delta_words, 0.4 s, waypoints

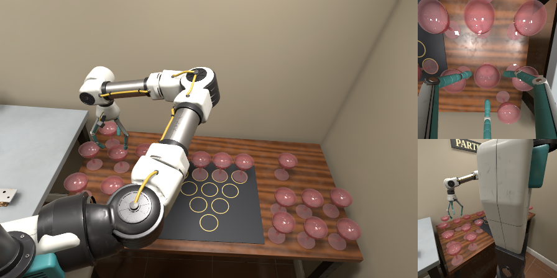R -320 811 774, 1 100 0, -86 1 51, 88, tips 0 -50 200, 44 25 200, -43 25 199. Base. Camera 1733, 5 70 71, 100 -7 0

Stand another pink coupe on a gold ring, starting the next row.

R left 121 down 20 away 8 tipaway 0 open 1i500501500m500500500
